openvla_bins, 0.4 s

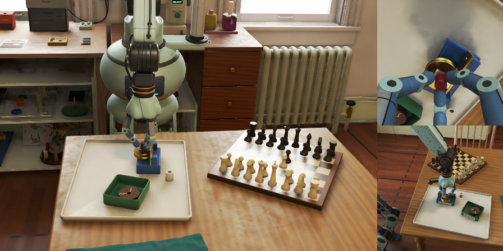R -128 50 1321, -5 90 43, 100 3 6, 19, tips 0 -17 145, 16 9 145, -15 9 145. Base. Camera 702, 4 -90 -43

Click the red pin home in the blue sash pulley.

127 112 120 128 128 128 91 128 122 128 132 131 129 123 131 129 128 128 128
